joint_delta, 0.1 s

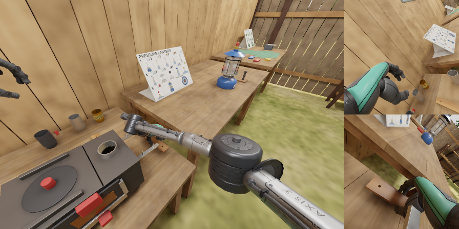R joints 85 -9 -89 47 36 -90 105, 630 50 39, 0 -1 -100, 72 -69 1, 34, tips 15 21 124, 24 70 126, 6 70 125, -10 42 56, -22 42 51. L joints 98 99 -66 117 73 -44 28, 559 421 375, 47 0 -88, -88 0 -47, 34, tips 15 -22 124, 24 -72 126, 6 -71 125, -10 -40 66, -21 -39 60. Torso joints 147. Base. Head -3 23. Camera 206 -4 537, 79 -5 -61, -5 -100 1

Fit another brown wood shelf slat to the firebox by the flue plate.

R512511508522511485499485t504538485i498479493m499482493r500500500l500500500 L500500499500499501501501t500500500i500501500r500500500l500500500
